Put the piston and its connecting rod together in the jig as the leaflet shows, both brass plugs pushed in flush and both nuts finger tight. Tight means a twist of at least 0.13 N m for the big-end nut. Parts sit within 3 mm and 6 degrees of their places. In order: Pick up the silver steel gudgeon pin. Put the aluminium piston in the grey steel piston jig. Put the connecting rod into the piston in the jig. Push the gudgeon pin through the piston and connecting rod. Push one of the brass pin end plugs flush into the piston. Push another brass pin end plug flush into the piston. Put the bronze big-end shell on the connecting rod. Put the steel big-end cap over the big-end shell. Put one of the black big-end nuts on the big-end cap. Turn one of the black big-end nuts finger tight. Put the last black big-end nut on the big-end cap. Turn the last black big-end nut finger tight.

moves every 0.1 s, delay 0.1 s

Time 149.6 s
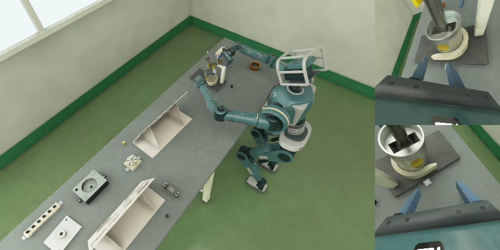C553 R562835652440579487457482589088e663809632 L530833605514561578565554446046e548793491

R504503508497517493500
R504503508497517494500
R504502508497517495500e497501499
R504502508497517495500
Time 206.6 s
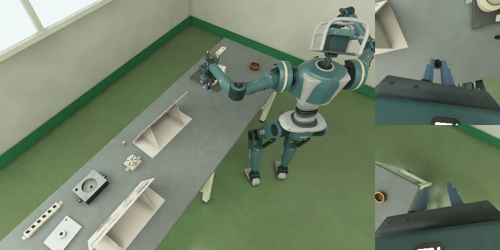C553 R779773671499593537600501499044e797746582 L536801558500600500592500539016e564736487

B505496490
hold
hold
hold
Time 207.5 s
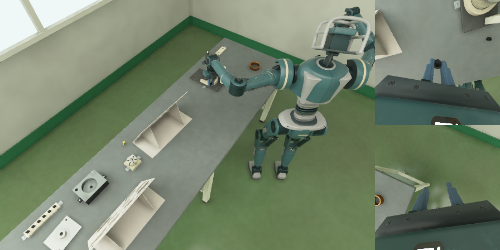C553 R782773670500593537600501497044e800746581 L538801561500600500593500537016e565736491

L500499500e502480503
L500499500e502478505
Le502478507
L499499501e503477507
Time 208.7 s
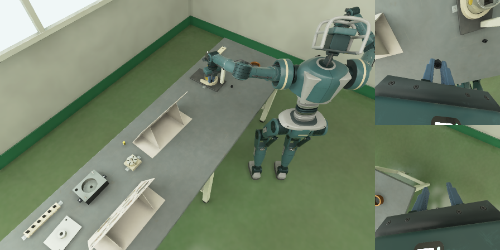C553 R782772670500593537600501497044e800746581 L539793565500600500592500540016e569713499

L508458526500493499500
L509459530500492499500
L510463534500491499500
L511467538500490500500
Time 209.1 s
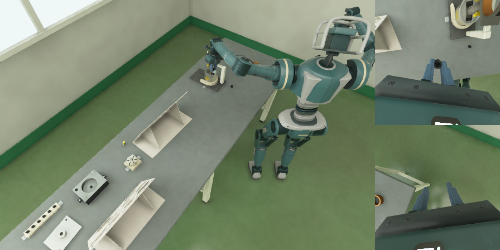C553 R782773670500593537600501497044e800746581 L543776577500600500586500551016e567711506

L513472542500489500500
L513477545500488500500
L514485548501487500500
L514494549501487500500
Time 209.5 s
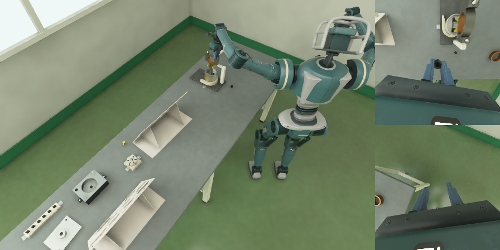C553 R782773670500593537600501497044e800746581 L548766593500600499577501564016e565710517

L514507547501488499500
L513519543501489499500
L509523534501492500500
L506521523501495501500
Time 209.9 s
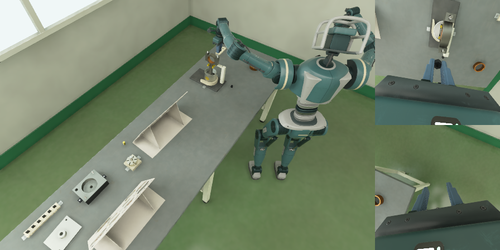C553 R782773670500593537600501497044e800746581 L553772612500600499564501577016e566710539

L503513513502497500500
hold
hold
hold
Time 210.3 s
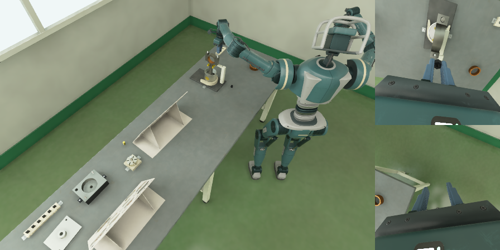C553 R782772670500593537600501497044e800746581 L554775615500600501561499579016e566710542

L498500496499500500500
L496500493498499500500
hold
L499500498
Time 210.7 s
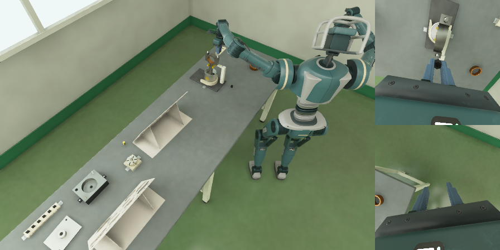C553 R782772670500593537600501497044e800746581 L553775614500600499561500579016e566710541

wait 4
L499500500
hold
hold
hold
L499506500
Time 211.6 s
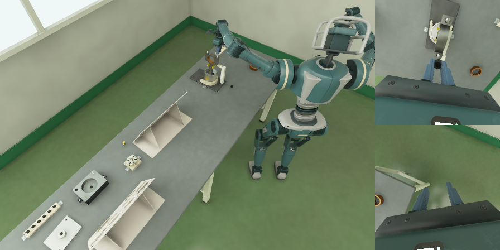C553 R782773670500593537600501497044e800746581 L553775614500600499561501579016e566710541

L499511501
L499512501
L499510502
L499509501
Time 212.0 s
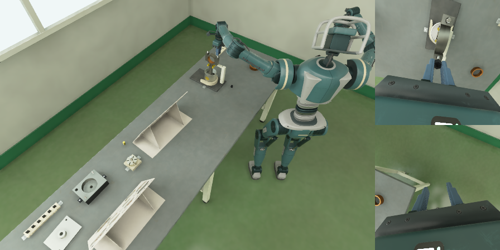C553 R782773670500593537600501497044e800746581 L553779614500600499561501579016e565712541

L499507500
L500507500
L500506500
L500505500
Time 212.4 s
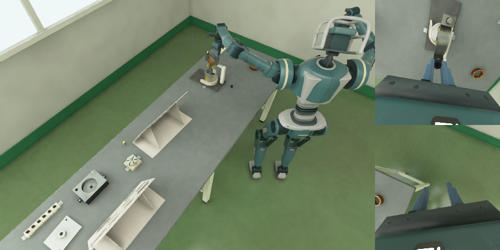C553 R782772670500593537600501497044e800746581 L552782614500600499561501579017e565713542

L500505500499500499500
hold
hold
L500496500
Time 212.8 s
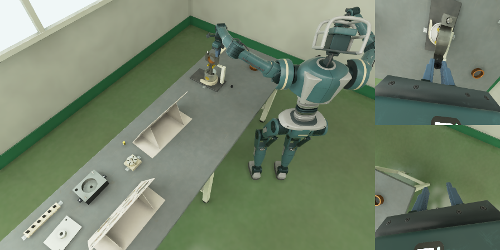C553 R782773670500593537600501497044e800746581 L552782614501600499561501579017e565713542

L501489500
L502483499
L503483497
L502489498
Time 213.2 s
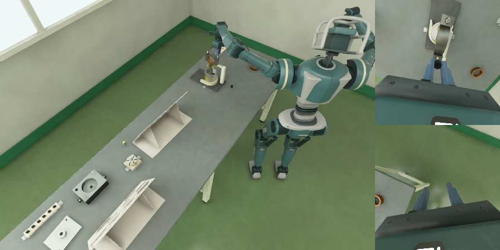C553 R782773670500593537600501497044e800746581 L553777614501600499561501579016e566711541

hold
hold
hold
L499505501
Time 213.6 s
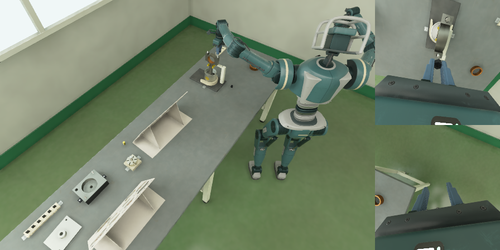C553 R782773670500593537600501497044e800746581 L553776614501600498561501579016e566710541

L498511502
L498513502
L499511501
L500508501
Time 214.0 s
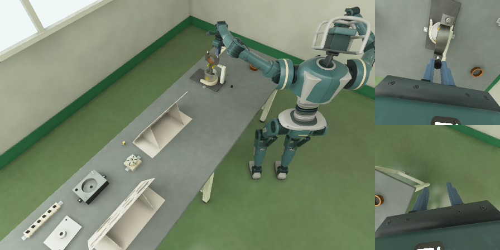C553 R782773670500593537600501497044e800746581 L553780614501600498561501579016e565712542

L500507500
L500506500
L500506500
L500504500
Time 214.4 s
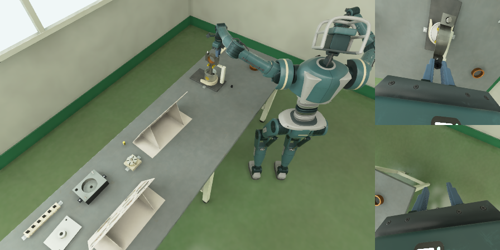C553 R782773670500593537600501497044e800746581 L553783614501600498561501579016e565713542

hold
hold
hold
L500502500
L500504500500503501500
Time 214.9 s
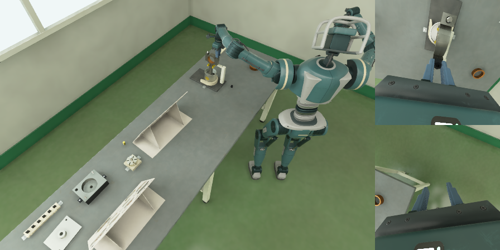C553 R782773670500593537600501497044e800746581 L553783614501600498561501579016e565713542

L499504500500523501500
L499503500500544500500
L499503500500554500500
L500503500500556500500
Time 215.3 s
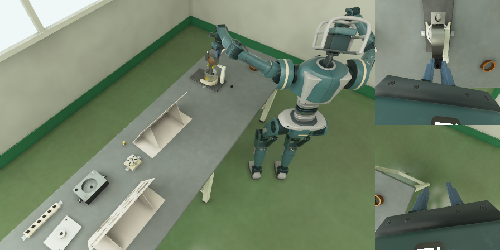C553 R782773670500593537600501497044e800746581 L553784614500600498583501556017e564715542

L500502500500557500500
L500502500500557499500
L500502500500558499500
L500502500500558499500
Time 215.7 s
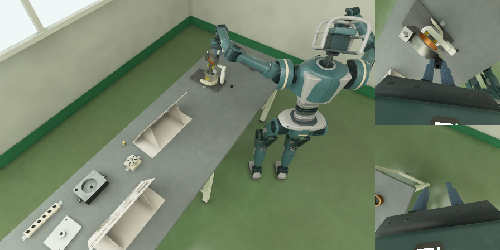C553 R782773670500593537600501497044e800746581 L553784614500600498595500468017e562720541

L500502500500557499500
L500502500500557500500
L501502500500557500500
L501502500499557500500
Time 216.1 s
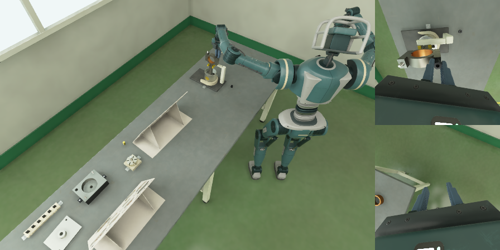C553 R782773670500593537600501497044e800746581 L552784614500600499540499409017e561723541

L501502499499557499500
L501502499499557499500
L501502499499557499500
L501502499500557500500
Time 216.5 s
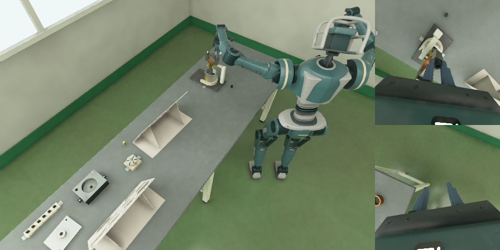C553 R782773670500593537600501497044e800746581 L552784615500600499460499408017e560725541

L501502499500557500500
L501502499499553500500e498508500
L500502499499534499500
L500502499500514499500
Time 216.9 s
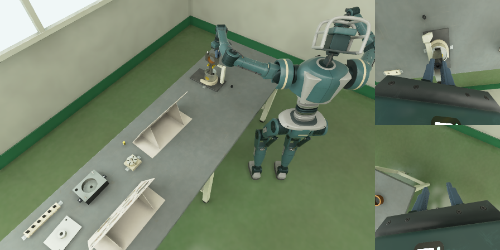C553 R782773670500593537600501497044e800746581 L553784615499600499410499456017e560726541

hold
hold
L501501499
L501500499499499499510
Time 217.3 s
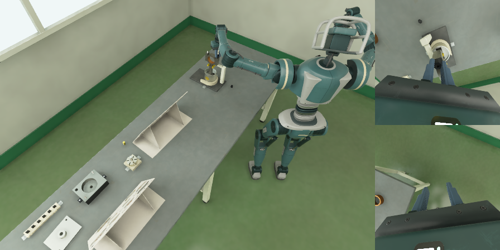C553 R782773670500593537600501497044e800746581 L552784614500600499406499467017e559727541

L500500499499497499500
L500499500500491500500
L500499500500474500500
L500499500500457500500
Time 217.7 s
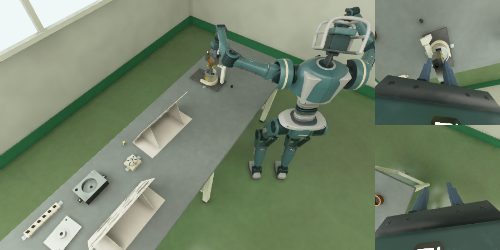C553 R782773670500593537600501497044e800746581 L553784614500600498410499457027e559727541

L500500500500448500500
L500500500500447500500
L500500500500447500500
L500500500500446500500
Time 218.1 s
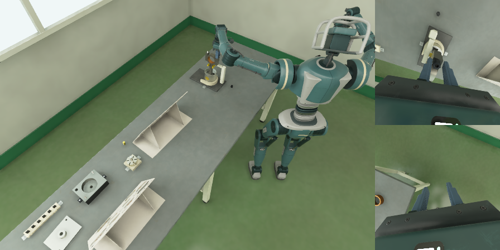C553 R782772670500593537600501497044e800746581 L553784614500600498463498407027e560725541

L500500500500446500500e501497500
L500500500500446500500
L500500500500446500500
L500500500500446500500
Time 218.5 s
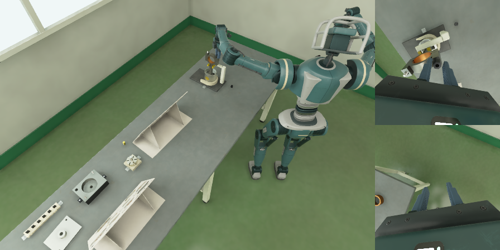C553 R782773670500593537600501497044e800746581 L553784614500600498549498413027e561723541

L500500500500446500500
L500500500500447500500e501496501
L500500500500446500500
L500500500500446500500
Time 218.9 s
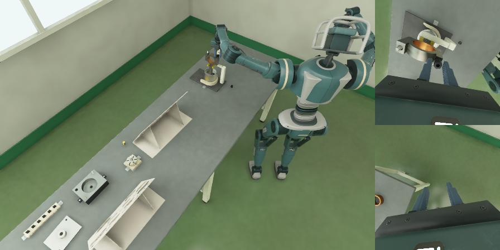C553 R782772670500593537600501497044e800746581 L553784614500600498596499473027e562720541

L500500500500446500500
L500500500500446500500
L500500500500446500500
L500500500500446500500
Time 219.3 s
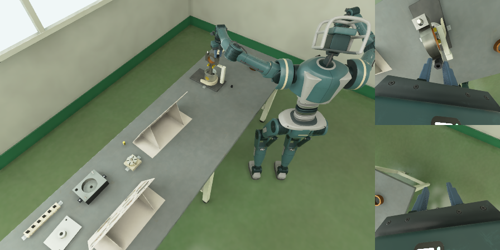C553 R782773670500593537600501497044e800746581 L553784614500600498587500550027e563716542

L500499501500447500500
L500500501500447500500
L500500500500446500500e505491504
L500500500500446500500
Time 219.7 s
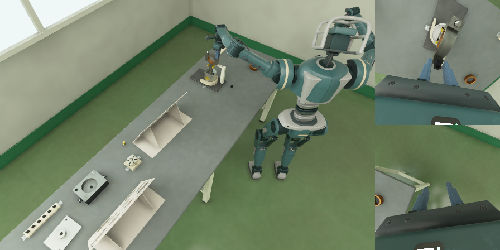C553 R782773670500593537600501497044e800746581 L553784614500600498526501596027e566711543

L500500500500446500500
L500500500500446500500
L501500500500446500500
L500500500500449499485
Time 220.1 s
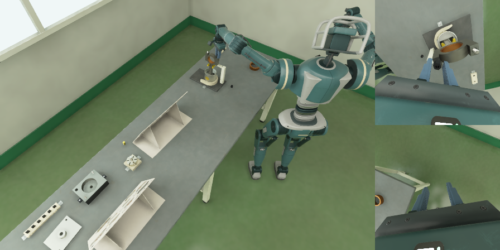C553 R782773670500593537600501497044e800746581 L553784614500600498450501587027e570706545

L500500500500465499500
L500500500500483500500
hold
L500500500500502500500
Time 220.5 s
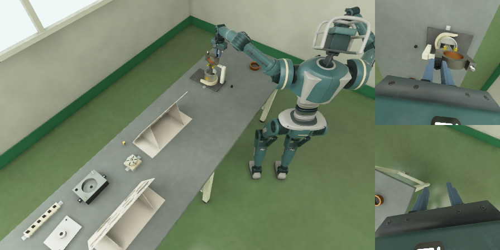C553 R782773670500593537600501497044e800746581 L553784614500600499424501565017e572703547

L500500500500522500500
L500500500499543500500
L500500500499553500500
L500500500500555500500
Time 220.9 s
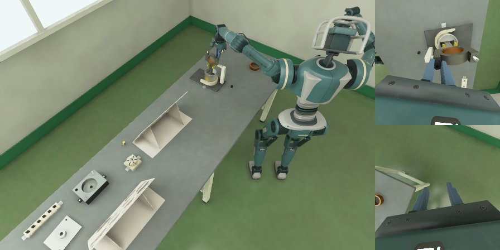C553 R782773670500593537600501497044e800746581 L552784614500600498466502594017e569707545

L500500499500555499500
L500500499500555499500
L500500499500555500500
L501500500500555500500
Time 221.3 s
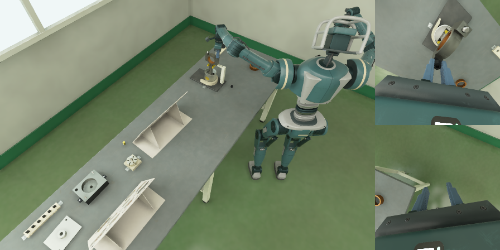C553 R782773670500593537600501497044e800746581 L552784614501600498535501594017e566711543

L501500500500555500500
L501500499500555500500
L500500499500555500500
L500500499500555499500
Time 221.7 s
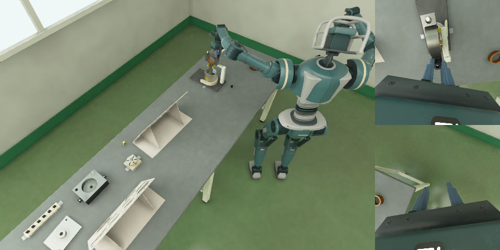C553 R782773670500593537600501497044e800746581 L552784614500600498595501530017e563717542

L501500500500555499500
L501500500500555499500
L501500500500555499500
L500500499500555499500
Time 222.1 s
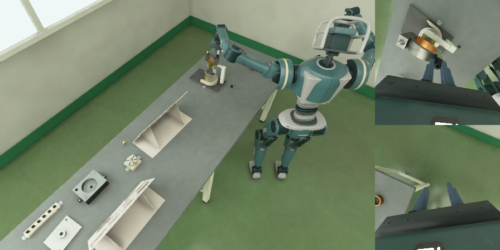C553 R782773670500593537600501497044e800746581 L553784614500600498588499452017e562720541

L500500500500555500500
L500500500500555500500
L501500500500555499500
L500500499500555499500
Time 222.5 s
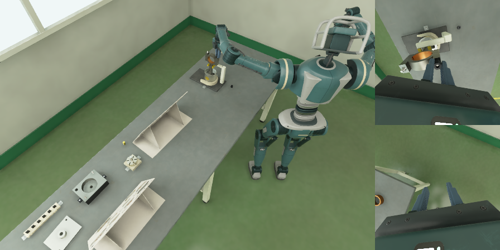C553 R782773670500593537600501497044e800746581 L553784614500600498527499404017e561723541

L500500499500555500500
L500500499500555500500
L500500500500555500500e498507501
L500500500500555500500
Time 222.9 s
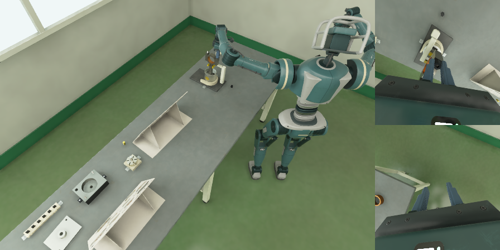C553 R782773670500593537600501497044e800746581 L553784614500600498449499414017e560726541

L500500500500555500500
L500500500500552500500
L500500500500533500500
hold
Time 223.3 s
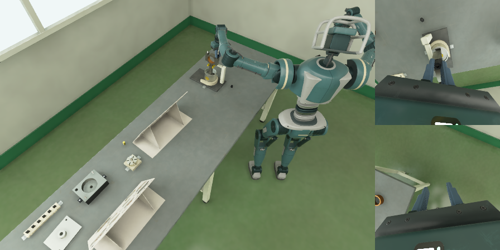C553 R782773670500593537600501497044e800746581 L552784614500600498406499465017e559727541

hold
hold
hold
L500500500500500500510
L500500500500497500500
